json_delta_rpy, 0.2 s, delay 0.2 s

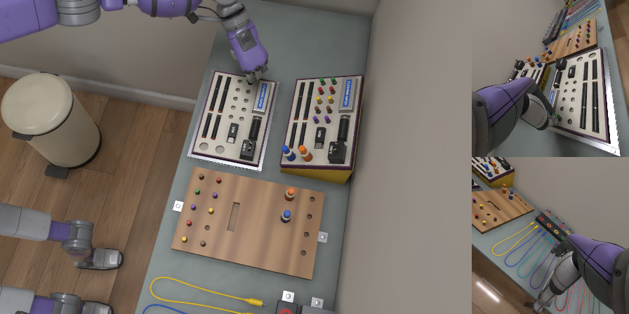R 362 -192 129, -10 0 -99, 99 0 -10, 96, tips 15 -12 123, 21 106 124, 4 106 125, -13 107 122. L 553 442 40, 12 6 -99, -52 85 -1, 0, tips 15 -35 124, 16 -55 126, 6 -44 65, -10 -42 58. Base. Camera 572 -119 914, -4 37 -93, 100 7 -2

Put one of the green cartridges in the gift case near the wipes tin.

{"left": {"thumb": {"thumb_x": 0.0, "thumb_y": 1.0, "thumb_z": 0.0}, "index": {"index_x": 0.0, "index_y": -1.0, "index_z": 0.0}, "middle": {"middle_x": 0.1, "middle_y": -0.2, "middle_z": 1.4}, "ring": {"ring_x": 0.0, "ring_y": 1.0, "ring_z": 0.9}}}
